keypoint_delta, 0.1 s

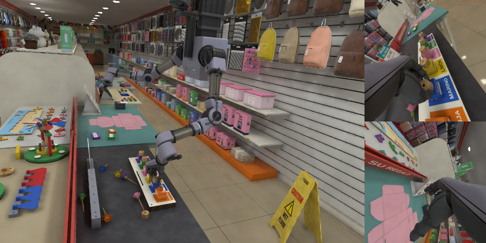R -625 417 2064, 15 82 56, -86 -16 48, 96, tips 15 -12 123, 26 105 124, 5 106 125, -16 106 122, -40 102 103. L -82 656 1130, -1 100 -1, 59 0 -81, 24, tips 16 -27 124, 22 -66 125, 5 -68 125, -12 -42 56, -28 -40 51. Base. Camera 745, 2 28 96, 100 -8 0

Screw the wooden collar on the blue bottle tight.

R500499500 L499501501489500510514500491t503468488i499514496m500517493r500500500l500500500 B500500500
